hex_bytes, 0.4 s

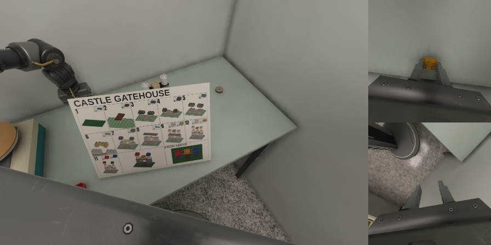R 396 221 173, 0 100 0, 21 0 98, 43. L -457 604 512, -4 100 9, -92 0 -39, 31. Base. Camera 626, 0 82 57, 100 0 0

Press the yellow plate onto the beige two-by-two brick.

8008008008008008009CA8566495A98377EB9D6FFF800800800
